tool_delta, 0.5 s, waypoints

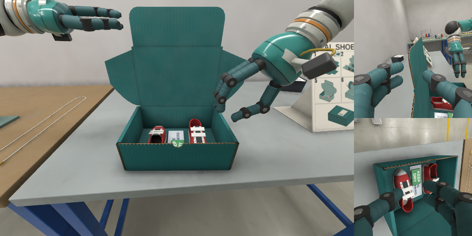R 110 128 241, -57 82 0, -82 -57 0, 29, tips 0 -24 145, 12 23 146, -12 22 147. L -146 -30 373, 98 4 22, 21 20 -96, 28, tips 0 23 146, 12 -22 147, -12 -23 147. Base. Head 0 32. Camera 1061, 0 52 85, 100 0 0

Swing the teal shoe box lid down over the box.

R498483524500501499501t500500500i500501500m500500500 L503498534506503493499t500500500i500500500m500500500 B500500500
